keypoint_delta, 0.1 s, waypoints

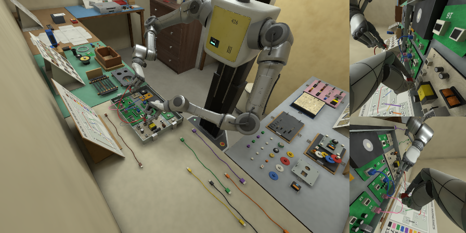R -213 611 751, -54 67 -50, 64 -6 -77, 3, tips 16 36 134, 17 61 135, 7 49 68, -11 46 60. L -114 705 606, -60 67 -43, 65 10 -75, 3, tips 16 -36 134, 17 -62 136, 7 -49 68, -11 -47 60. Base. Camera 760, 5 74 67, 100 -7 0

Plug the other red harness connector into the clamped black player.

R500500500503499497497500504t505540480i508463478m500499500r500500500 L503501498491498507496496500t510476491i505524490m500500499r500500500 B500500499
